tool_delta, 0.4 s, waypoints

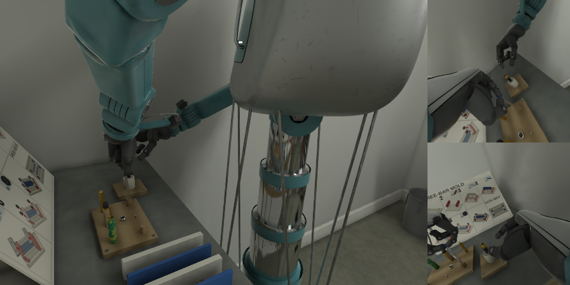R -205 276 656, -13 46 -88, -99 0 14, 12, tips 15 27 124, 15 66 125, 6 44 74. L -191 262 526, -4 100 6, 58 8 -81, 0, tips 18 -37 106, 20 -53 108, 7 -44 66. Base. Camera 1157, 1 33 94, 100 -3 0

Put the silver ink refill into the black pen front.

R500500499501500500499t500500500i500501500m500500500 L503499486500500500500t501497498i500503499m500500499 B499500500
